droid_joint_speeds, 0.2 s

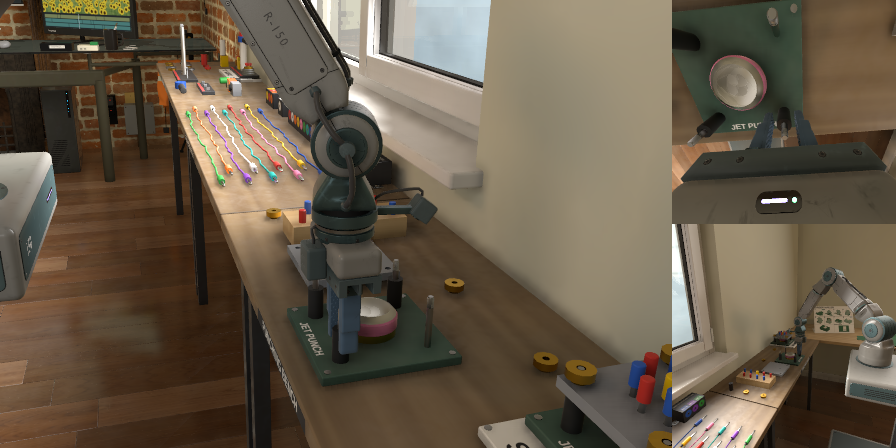R joints 37 48 12 102 -18 31 -16, 515 -244 45, 0 -1 -100, 3 -100 1, 30. Torso joints 528. Base. Camera 327 -883 428, 25 90 -35, 96 -26 2

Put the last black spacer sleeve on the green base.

[0.03, -0.24, 0.07, 0.04, 0.07, 0.21, -0.04, 0.73, 0.000, 0.000, 0.000, 0.00]
